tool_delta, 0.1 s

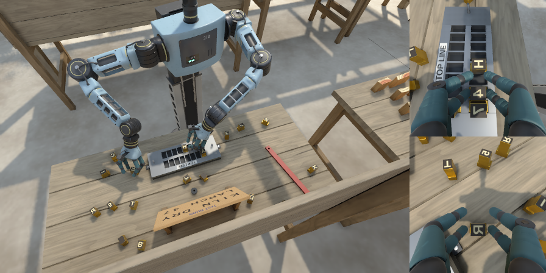R -356 880 387, -15 84 -52, -96 0 28, 37, tips 19 -26 131, 19 27 131, -19 26 131, -19 -26 131. L -73 870 525, -53 83 -18, -31 0 95, 16, tips 19 18 130, 19 -15 129, -19 -20 131, -19 22 131. Base. Camera 1791, -1 84 55, 100 1 0

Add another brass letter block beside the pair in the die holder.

R496500507500500500480t500510500i500489500m500491500r500511500 L502500497500500500520t500508502i500489502m500494500r500505501 B500500500
